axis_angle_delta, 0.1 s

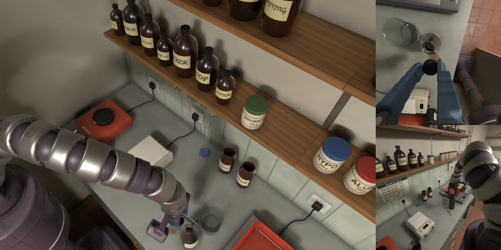R 413 -434 1087, 1 1 -100, -96 -28 -1, 44. Camera 199 -698 2160, 44 42 -79, 69 -72 0

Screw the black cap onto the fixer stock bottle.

position: 0.2 -1.4 -0.1; rotation: -0.55 0.25 0.80 1.6; gripper: 3.4
